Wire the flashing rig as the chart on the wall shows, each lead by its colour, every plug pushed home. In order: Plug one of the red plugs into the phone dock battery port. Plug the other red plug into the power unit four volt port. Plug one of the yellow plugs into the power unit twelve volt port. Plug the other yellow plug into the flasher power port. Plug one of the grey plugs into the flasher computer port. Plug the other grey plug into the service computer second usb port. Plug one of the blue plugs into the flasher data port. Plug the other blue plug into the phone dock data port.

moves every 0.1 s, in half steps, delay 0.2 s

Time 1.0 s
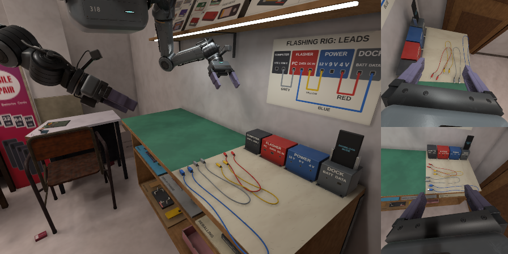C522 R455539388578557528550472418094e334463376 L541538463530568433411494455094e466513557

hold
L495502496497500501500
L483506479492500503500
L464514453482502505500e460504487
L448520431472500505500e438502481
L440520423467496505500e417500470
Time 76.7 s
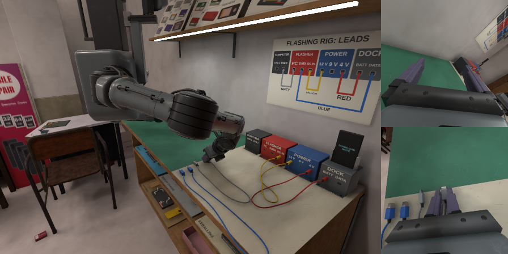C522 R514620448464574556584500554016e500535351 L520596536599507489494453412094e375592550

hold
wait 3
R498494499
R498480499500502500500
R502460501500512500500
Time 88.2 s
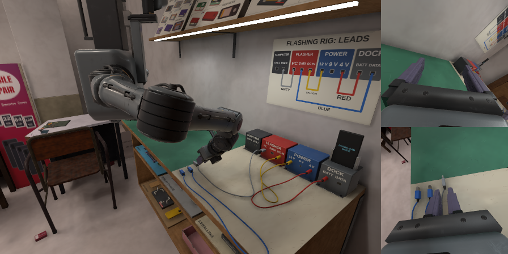C522 R508612430464574557584500554019e487530338 L519596536599507489494453412094e375591549

R475504517497498507500
R463506523494498508500
R463510525494498508500
R469514521494500508500
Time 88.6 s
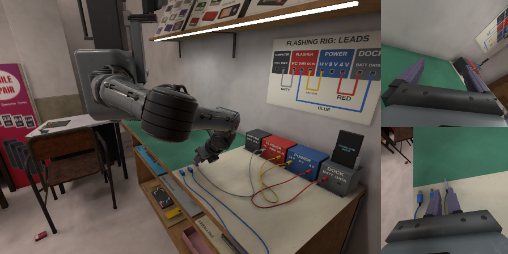C522 R503613434460574554583505555019e490530340 L520596536599507489494453412094e375591549

R482516512
R494516504499500502500
hold
R500504500
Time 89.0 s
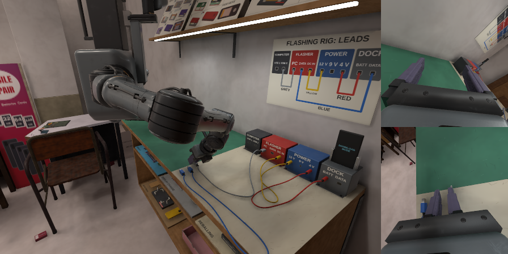C522 R498616437457574552583510555019e492533342 L519596536599507489494453412094e375591549

R502504501
R504504502
R506504505
R508504506501500498500
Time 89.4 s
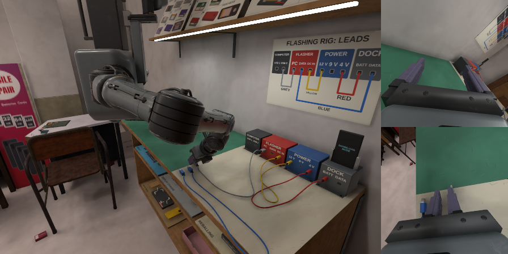C522 R499616437457574552583510555019e492533342 L519597536599507489494453412094e375591549

R510504507505500489500
R512508508511500481500
R508512506515500476500
R506514505516500474500
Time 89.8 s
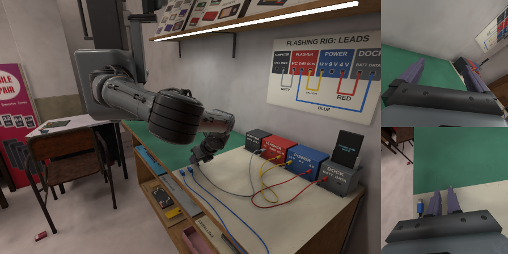C522 R501616439464574557583498556019e490533341 L520596537599507489494453412094e375591549

R505514504516500474500
R505514504515502476500
R506508505511500485500
R510504507
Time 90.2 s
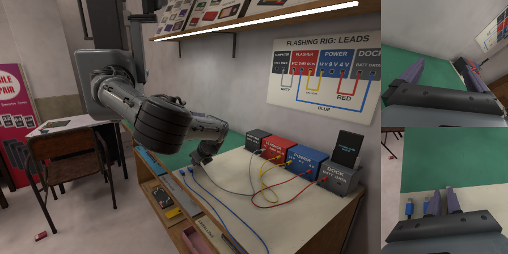C522 R502618440476573565581478554019e483535336 L519596536599507489494453412094e375591550

R514504508
R514504508
R510506507
R506502505500500500497
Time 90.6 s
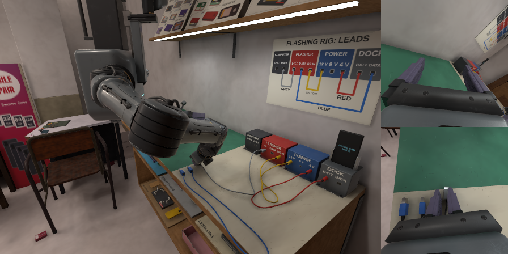C522 R505618441478572566581476554019e484536336 L520596536599507489494453412094e375591549

R505500502
hold
hold
hold
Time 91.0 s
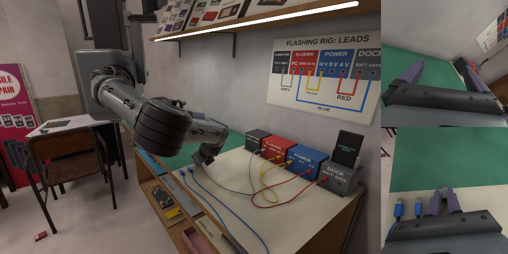C522 R506619441478572566581476554017e485536337 L520596536599507489494453412094e375591549

R500500500500500500497
hold
R500500500500500500496
R500500500497500501509
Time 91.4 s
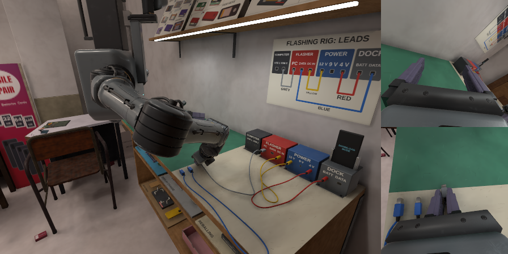C522 R506619441478572566581476554016e485536337 L519596536599507489494453412094e375591549

R502500501491502509500
R502502501487502520500
R503504503484500526500
R501504503482498525500
R502506501489500515500
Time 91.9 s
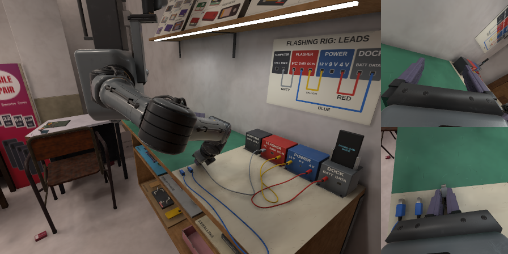C522 R506619442471574561583488554016e491536342 L519596536599507489494453412094e375591549

R500506500
hold
R500504500500500500500
hold
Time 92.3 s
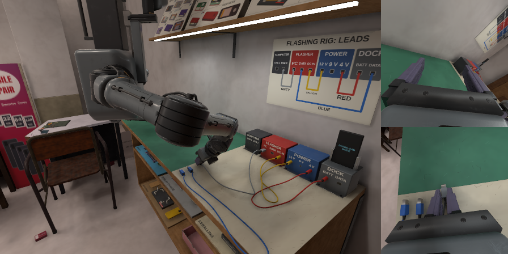C522 R506619442463574556583500555016e494535345 L519596536599507489494453412094e375591549

R500504500500500500490
hold
hold
hold
hold
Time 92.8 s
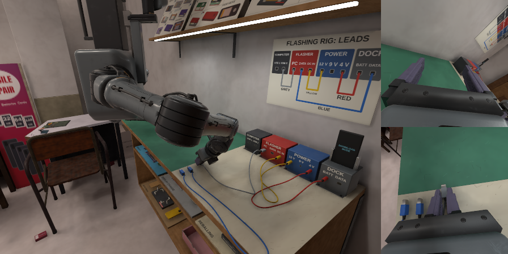C522 R506620442463574556583500555016e494536345 L519596536599507489494453412094e375591549

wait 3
R498494499
R500480500499502497500
R502460501501512498500e487478481
R504446502500520500500e471474472
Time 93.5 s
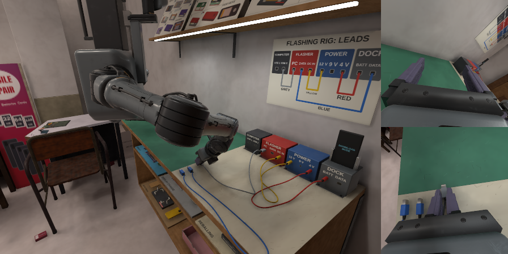C522 R506618442463574556584500555015e494535344 L519596537599507489494453412094e375591549

R511448505500528500500
R520458509502534501500
R532472512502534501500
R542482514500534500500
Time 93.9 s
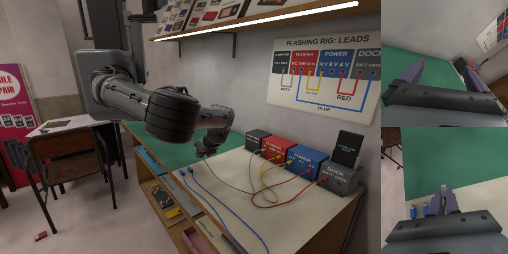C522 R509607443476574563593500536015e487531338 L519596536599507489494453412094e375591550

R550490516500536500500
R554494517500536500500
R554496517501536498500
R554498515500536500500
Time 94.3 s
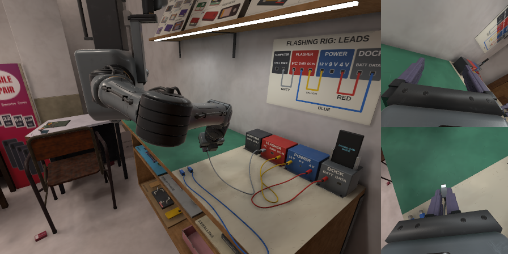C522 R518604446491574566599500513015e487532338 L520596536599507489494453412094e375591549

R554498515502536501500
R554496515501536498500
R553496515501536498500
R553496515500534500500e518500514
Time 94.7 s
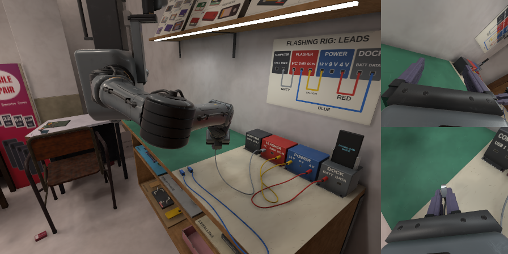C522 R530604449509574567599500486015e489534339 L519596536599507489494453412094e375591549

R555496514500534500500e523496521
R555496514500536500500
R553498513500536500500
R551498514501536498500
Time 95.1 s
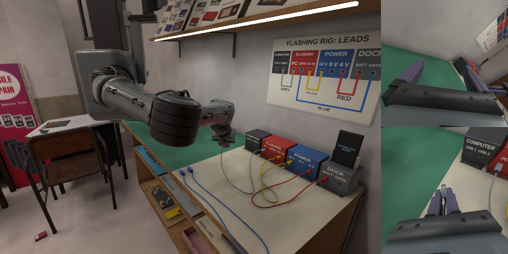C522 R543603453529574561590501457015e493534344 L520596536599507489494453412094e375591549

R553496513499536497500
R552496512498536499500
R553498513500536500500
R552502512500534500500
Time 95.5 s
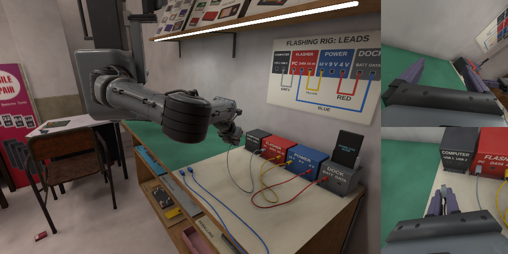C522 R555602456545574551575500434015e499535351 L519596536599507489494453412094e375591549

R545516511500530500500
R539528511500526500500
R528534510500518500500
R516530507
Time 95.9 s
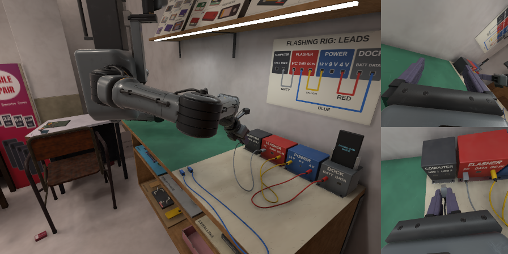C522 R565605458555574539557500418015e506538360 L520596536599507489494453412094e375591549

R513520506498502499500
R511512505500502500500
R508506506
R506502505
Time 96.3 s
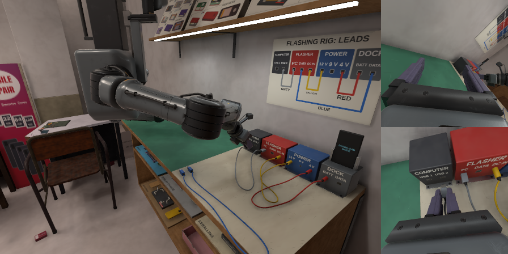C522 R568610460557574536554500416015e507540364 L519596536599507489494453412094e375591549

R505500504
R503500503
R504500502
hold
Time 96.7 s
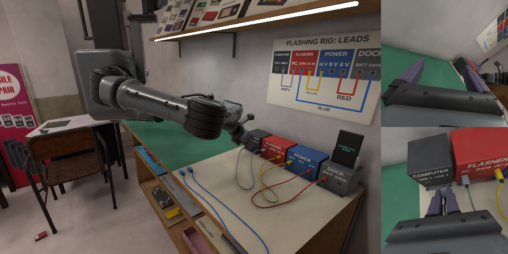C522 R570611461557574537554500416015e508541365 L519596536599507489494453412094e375591549

R502498501
hold
R500500500
hold
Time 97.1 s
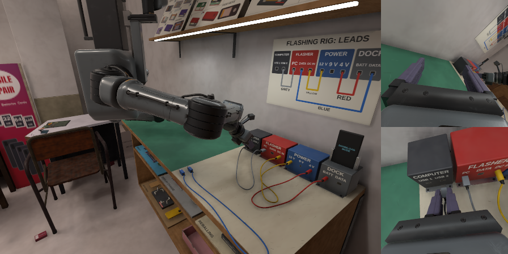C522 R570610461557574537554500416015e508541365 L519596536599507489494453412094e375591549

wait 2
R505500502
R512500508
R516500509
R513500510
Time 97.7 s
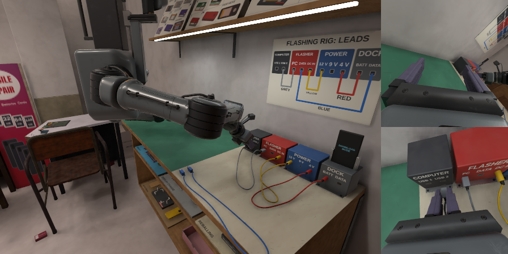C522 R572611462557574537554501416015e508541366 L519596536599507489494453412094e375591549

R514498508e508494517
R514496508e508492517
R517494510501502498500
R522492514
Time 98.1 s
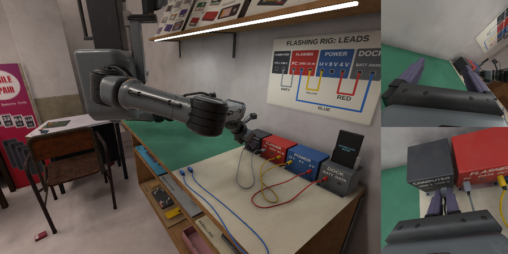C522 R574611463556575536554500416015e510540368 L519597536599507489494452412094e375591549

R524490515
R526488516
hold
R523488512
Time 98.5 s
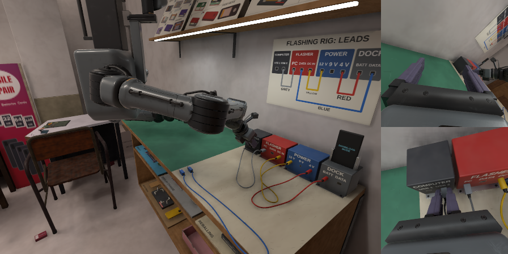C522 R575611464555576535554500416015e511539371 L519597536599507489494452412094e375591549

hold
hold
R516492509
R507496503
R502498501
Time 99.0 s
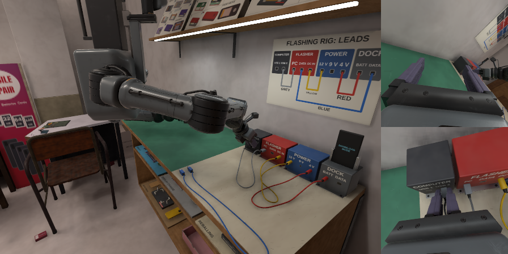C522 R575611464555575535554500416015e511539371 L519597536599507489494452412094e375591549

R498500499
R496502498
R495502498
hold
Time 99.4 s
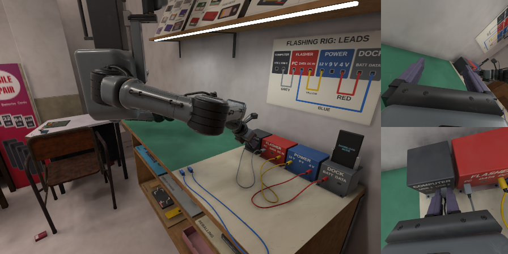C522 R575611464557573536553500415015e510540369 L520596537599507489494453412094e375591549

hold
R498500499
R500500500499500502510
hold
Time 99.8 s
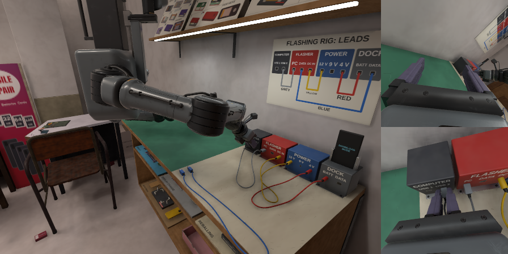C522 R575611464557573536553500415015e510541369 L520596537599507489494453412094e375591549

hold
hold
hold
hold
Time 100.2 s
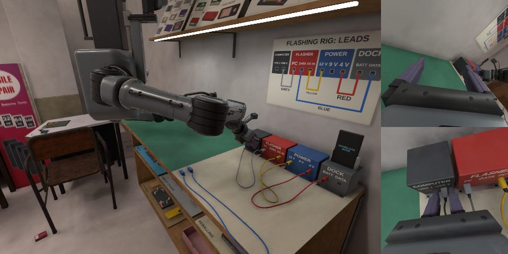C522 R575611464557574536553500415025e510540369 L519596536599507489494453412094e375591549

R495492498
R488480492500496500500
R479468488500488500500
R473460486500476500500
R466464483498468499500
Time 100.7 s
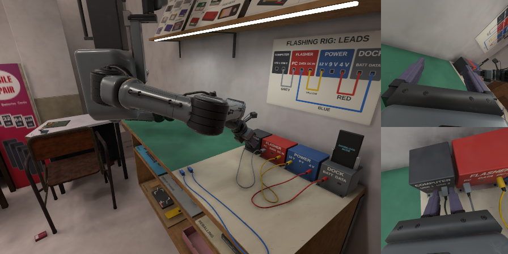C522 R573608463556574538555500417025e509538366 L519596537599507489494453412094e375591549

R459474479498464499500
R449486473500464500500
R439498464502464501497
R435504458499462502497
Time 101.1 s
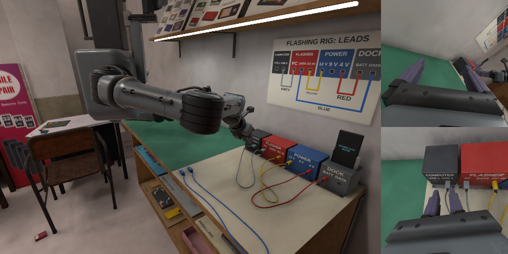C522 R564601459546574549574499432025e502534355 L520596537599507489494453412094e375591550

R432506456499462502500
R431506458500462500500
R431506458500462500500e454490455
R432506456499464502500e458486462
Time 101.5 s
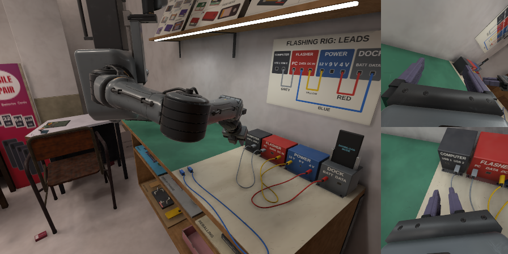C522 R550601449530574560590499456022e492533342 L520596536599507489494453412094e375591550

R433506455499464502500e460490467
R432506456500462500500e459492469
R430508456500462500497
R431508454499462502500
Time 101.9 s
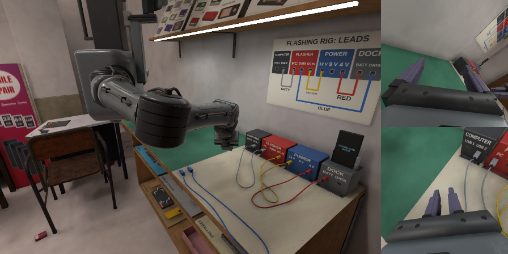C522 R535602440512574566598499483022e482531334 L519596536599507489494453412094e375591550

R433506455499462502500
R433504455499462502500
R433506453499464502500
R435508454499464502500
